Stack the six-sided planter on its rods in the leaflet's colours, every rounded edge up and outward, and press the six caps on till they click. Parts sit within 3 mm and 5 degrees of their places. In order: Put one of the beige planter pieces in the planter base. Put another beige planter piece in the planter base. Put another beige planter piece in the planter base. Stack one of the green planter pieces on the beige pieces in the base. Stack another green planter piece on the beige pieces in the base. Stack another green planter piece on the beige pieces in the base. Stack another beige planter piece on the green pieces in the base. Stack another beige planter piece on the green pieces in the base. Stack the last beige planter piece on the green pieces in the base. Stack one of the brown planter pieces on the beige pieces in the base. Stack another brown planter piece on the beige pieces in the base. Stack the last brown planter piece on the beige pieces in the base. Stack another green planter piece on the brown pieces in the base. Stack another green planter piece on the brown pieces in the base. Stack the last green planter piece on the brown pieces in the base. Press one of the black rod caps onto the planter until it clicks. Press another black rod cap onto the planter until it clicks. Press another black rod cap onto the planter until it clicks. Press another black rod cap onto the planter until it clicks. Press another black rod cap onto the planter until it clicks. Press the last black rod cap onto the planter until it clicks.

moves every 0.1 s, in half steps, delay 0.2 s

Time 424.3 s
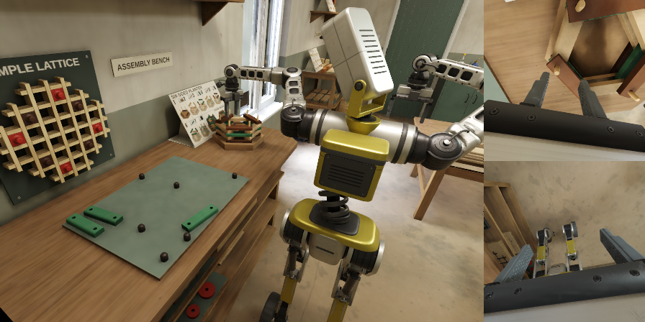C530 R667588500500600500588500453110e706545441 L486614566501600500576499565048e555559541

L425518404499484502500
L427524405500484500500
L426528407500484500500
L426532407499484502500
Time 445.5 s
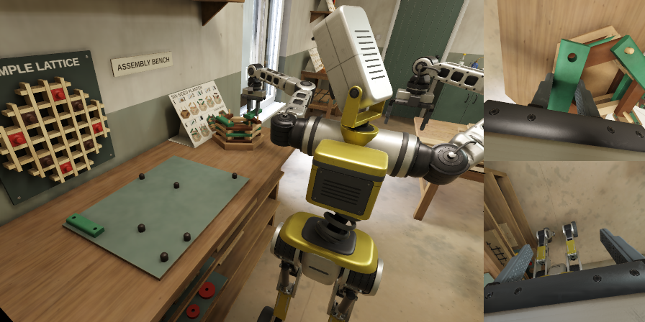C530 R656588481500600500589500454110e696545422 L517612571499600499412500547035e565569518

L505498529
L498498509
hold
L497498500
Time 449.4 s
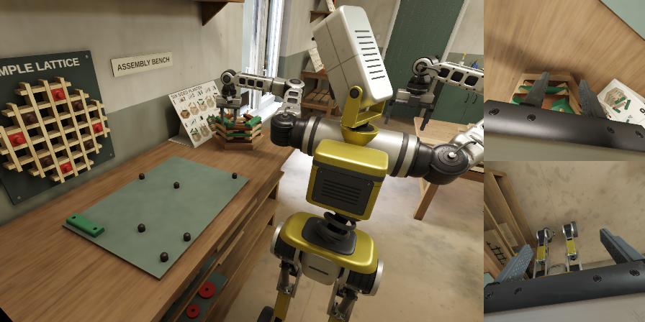C530 R656588481500600500589500454110e696545422 L484616540500600501401500511048e553568521

L421526409497464500500
L419526410499462502500
L419524410500462500500
L421524409500462500500
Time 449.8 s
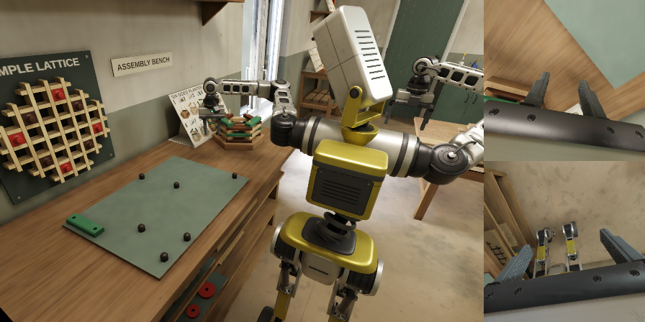C530 R656588481500600500589500454110e696545422 L466622520500600500401501483048e538569523

L420526411499462502500
L420524411499464502500
L419524410500464500500
L419524410500464500500
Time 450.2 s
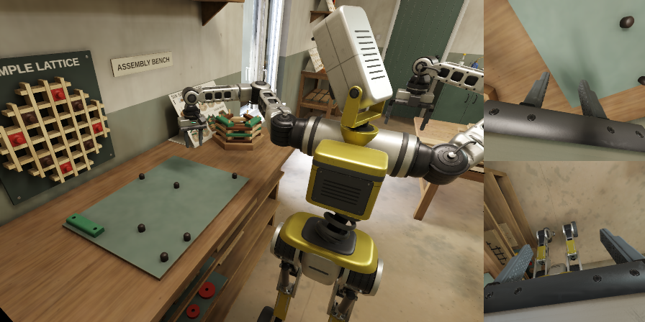C530 R656588481500600500589500454110e696545422 L448627500500600500411501455048e517571521

L420526411499464502500
L420526411500466503500
L420524411500468503500
L420524408500470500500
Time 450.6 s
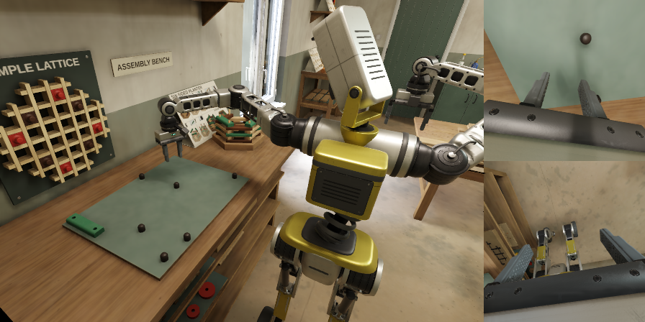C530 R656588481500600500589500454110e696545422 L431633479501600500426500432048e495574511

L420524411500472500500
L422524415500474503500
L428522420500478503500
L443516437499484502500
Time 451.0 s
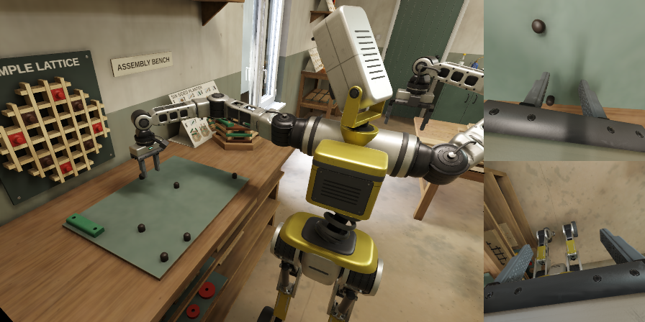C530 R656588481500600500589500454110e696545422 L413638459501600500444501417048e476579493

L460512458499490502500
L477504481
hold
L499500502
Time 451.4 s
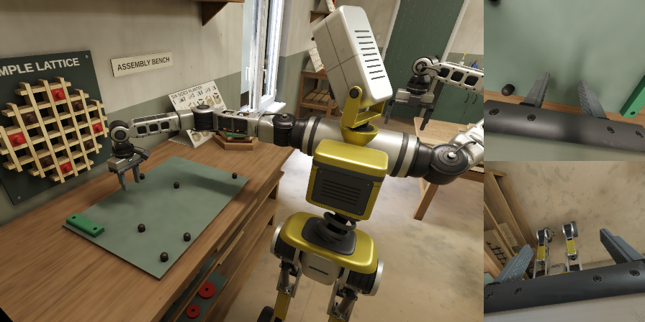C530 R656588481500600500589500454110e696545422 L401642445501600500456500410048e466584474

hold
B499500500
B491500500
B478500500
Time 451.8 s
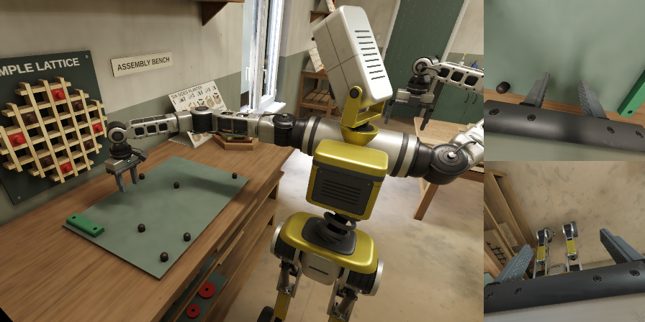C530 R656588481500600500589500454110e696545422 L400642444500600500456500410048e466584473

B464500500
B452500499
B445500499
B443500500
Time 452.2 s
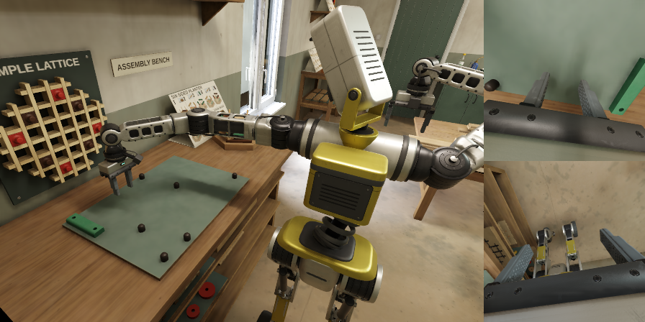C530 R652588473500600500589500454110e692545414 L396642437500600499456499410048e462584465

B446500500
B453500499
B463500499
B477500500
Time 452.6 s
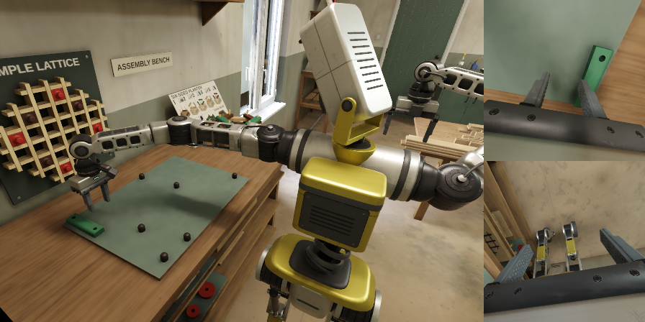C530 R640588451500600500589500454110e680545392 L384642415500600500456500410048e451584443

hold
L502498504500500500500
hold
hold
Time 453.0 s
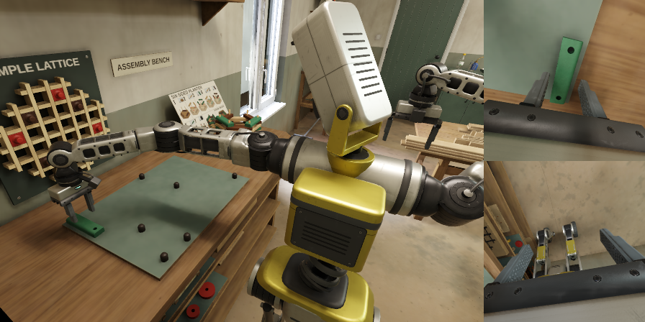C530 R635587441500600500589500454110e675545382 L379643405500600500455500410048e446584433

hold
hold
L500502500
L497520495
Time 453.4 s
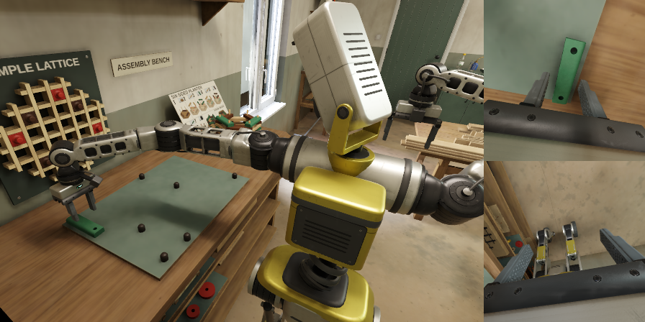C530 R635588442500600500589500454110e675545383 L379642406500600500455500411048e446584434

L492538491
L493546492
L497542498
L500534500
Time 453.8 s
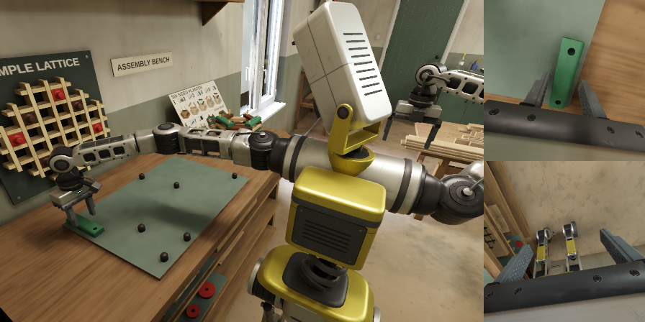C530 R635588442500600500589500454110e675545383 L378648404500600500455500411048e445586432

L500524500
L500512500
hold
hold
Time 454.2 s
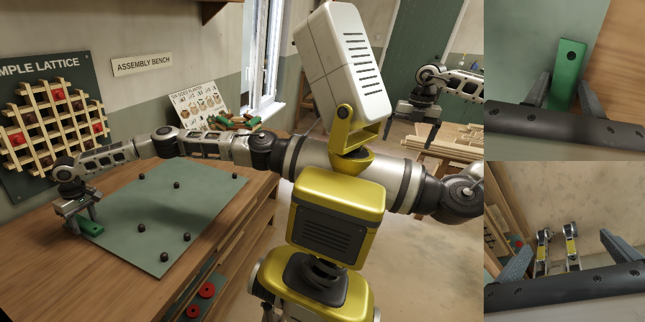C530 R635588442500600500589500454110e675545383 L378655404500600500455500411048e445588430

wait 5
L500500500500500500478
hold
hold
hold
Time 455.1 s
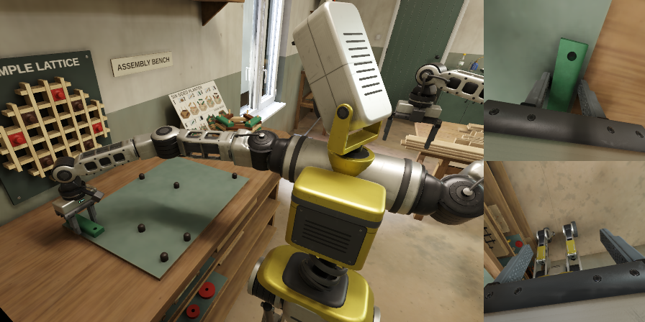C530 R635588442500600500589500454110e675545383 L378655404500600500455500411036e445588430

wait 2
L502470501
L505438507
L521424535500504500500
L539426564500510500500
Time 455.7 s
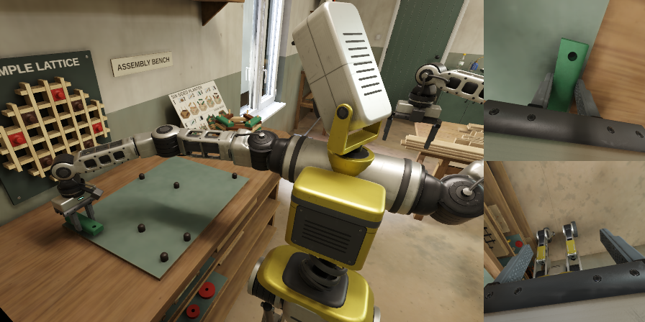C530 R635588442500600500589500454110e675545383 L378650405500600500455500410035e445587430

L554444589498524499500
L563466601498540499500
L566476606500554500500
L568478605501560498500
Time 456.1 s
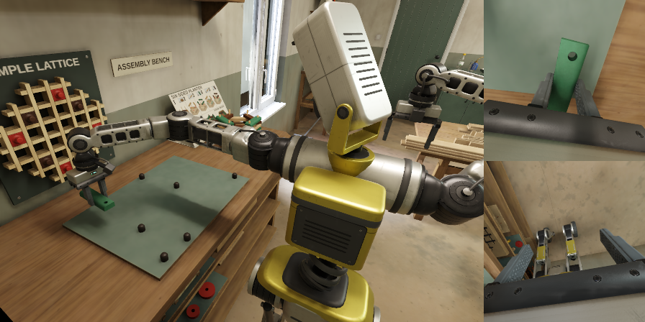C530 R635588442500600500589500454110e675545383 L388636420499600500444499417035e452581447

L569478606500564497500
L568478607498568499500
L566476606498572499500
L566476606501574498500e581488549
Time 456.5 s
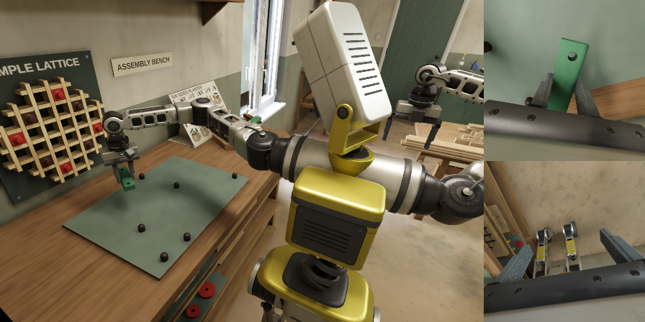C530 R635588442500600500589500454110e675545383 L402631443499600500413499451035e468575467

L568478605501574498500
L566478603500576500500
L565476605500578500500
L565476605500576500500
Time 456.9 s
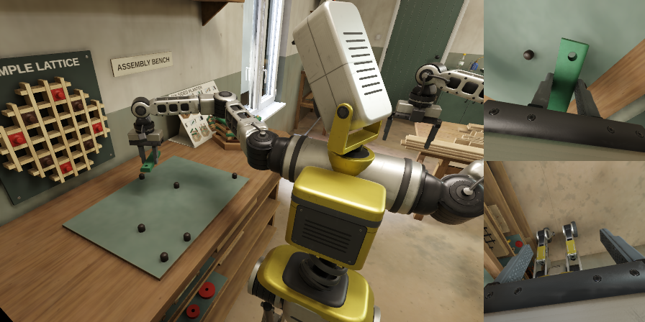C530 R635588442500600500589500454110e675545383 L417626466500600500400500506035e486572478

L565476605500576500500
L568476605501574498500
L568478605501572498500
L565478605500570500500
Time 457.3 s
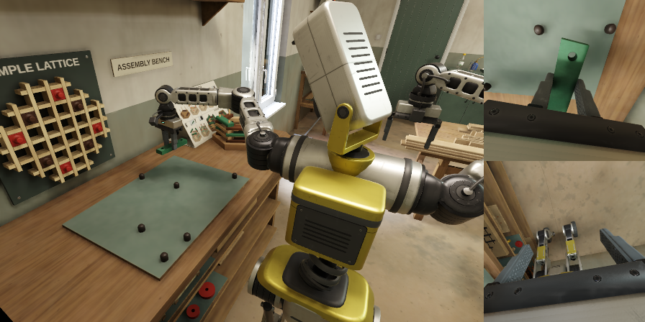C530 R635588442500600500589500454110e675545383 L431621490499600500421500561035e502569483

L565476605500566500500
L566476603500560500500
L563478601501554498500
L560480596501548498500
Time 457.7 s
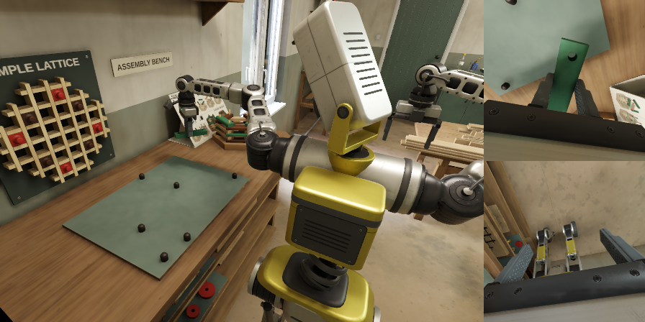C530 R635588442500600500589500454110e675545383 L446616513500600499462500592035e511566484

L546484574503534500500
L531488550503520500500
L516494525501510498500
hold
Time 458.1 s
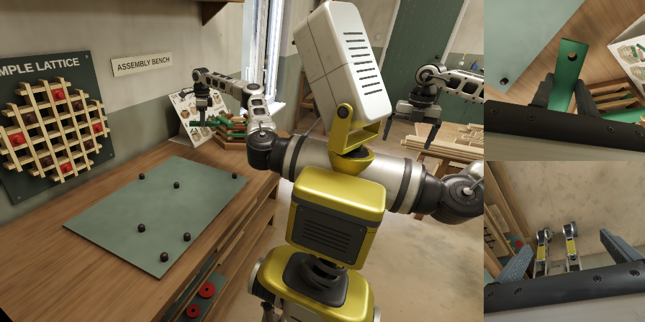C530 R635588442500600500589500454110e675545383 L458612532500600500493500600035e512565484

hold
hold
B501500500
B506500500
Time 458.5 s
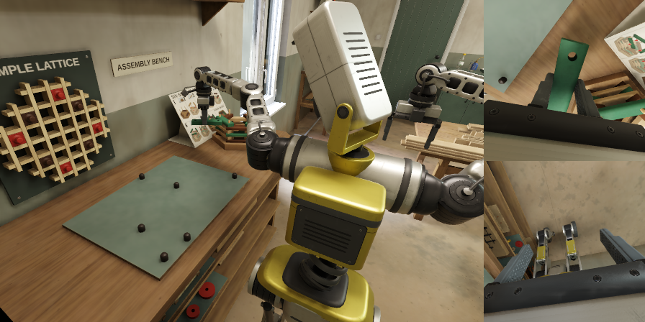C530 R635588442500600500589500454110e675545383 L459612533500600500495500600035e510565483

B515500500
B526500500
B536500500
B545500500
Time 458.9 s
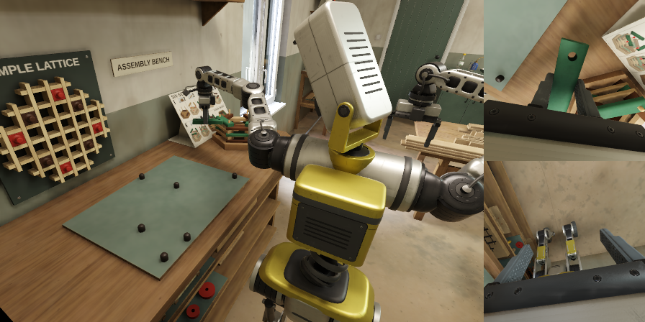C530 R637588445500600500589500454110e677545385 L461611537500600500495500600035e512565486

B552500500
B558500500
B562500500
B565500500
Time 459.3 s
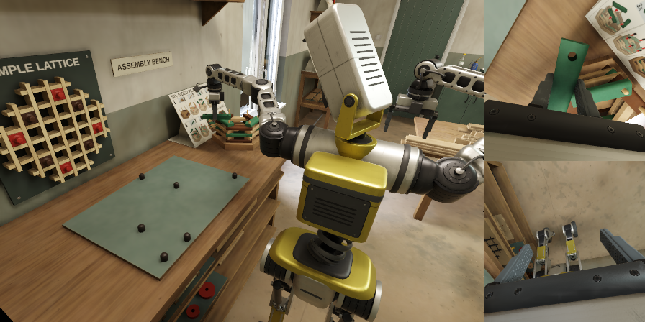C530 R647588464500600500589500454110e686545402 L470612556500600500495500600035e520565503

B566500500
B565500500
B562500500
B558500500
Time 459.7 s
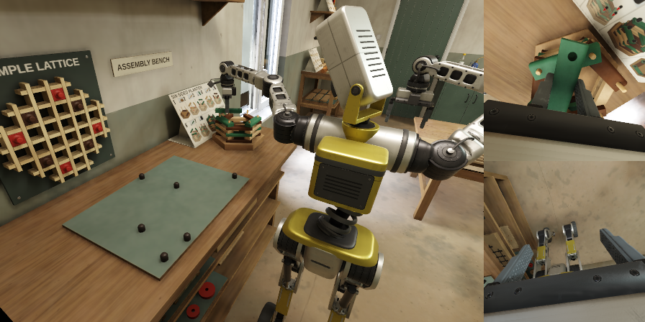C530 R661588489500600500589500454110e699545427 L484612581500600500495500600035e534565528

B552500500
B544500500
B535500500
B526500500
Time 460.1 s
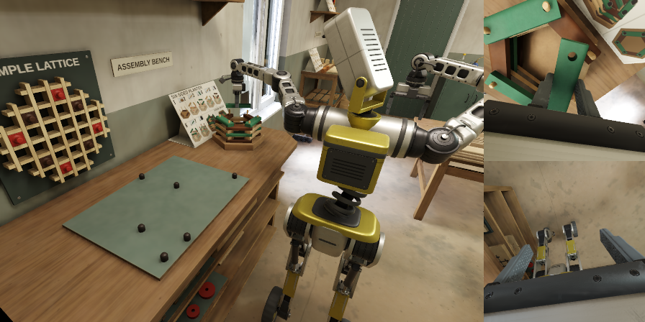C530 R672588512500600500589500454110e711545450 L495612604500600500495500600035e546565551

B516500500
hold
hold
hold
